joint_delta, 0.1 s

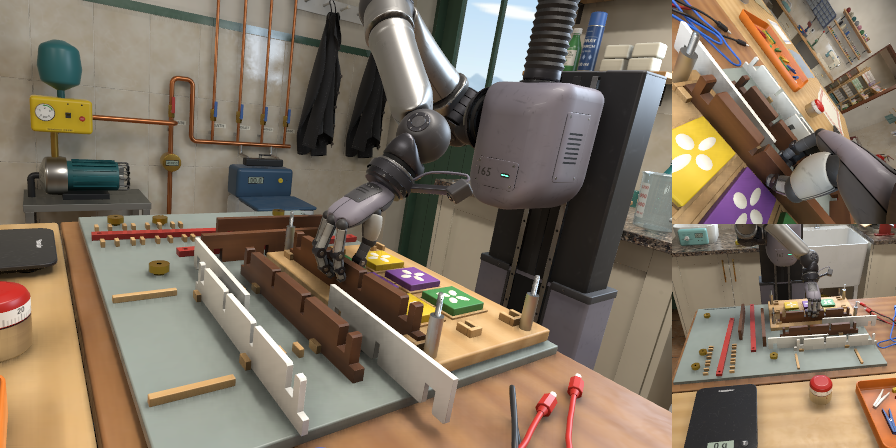R joints 128 1 47 108 75 51 -68, 478 75 61, 2 -3 -100, 100 -2 2, 10, tips 12 30 104, 18 49 106, 4 57 105, -10 50 102. Torso joints 756. Base. Camera 802 508 261, -55 -80 -25, -83 54 12

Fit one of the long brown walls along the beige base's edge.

R501500502499504500496490t499501500i500499500r500499500 B500500500
